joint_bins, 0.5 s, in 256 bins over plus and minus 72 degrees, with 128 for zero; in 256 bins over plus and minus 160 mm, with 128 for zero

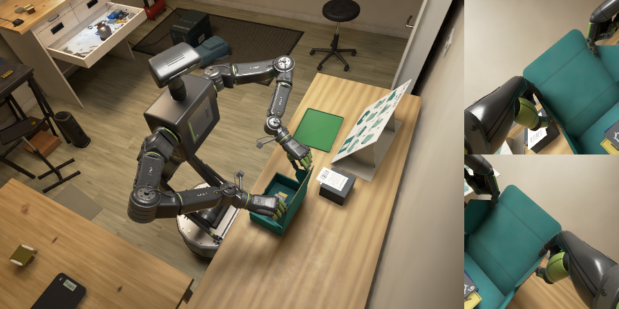R joints 125 53 -143 121 4 -36 111, 547 -194 1047, 48 15 -86, 83 25 50, 11, tips 11 28 123, 16 64 124, 6 44 65, -10 41 59, -22 41 53. L joints 95 34 -104 114 17 -56 92, 555 14 1047, 47 -21 -86, -80 31 -51, 27, tips 16 -17 125, 14 -75 126, 6 -43 74, -10 -40 66, -21 -39 59. Torso joints 448. Base. Camera 751 -705 2138, -36 49 -79, 87 47 -11

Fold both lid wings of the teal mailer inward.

125 126 132 131 133 116 128 47 128 127 128 127 129 128 128 128 131 128 127 131 128 128 131 127 124 129 128 128 117 132 23 128 124 128 129 131 128 128 128 128 128 128 128 128 128 128 129 128 128 128
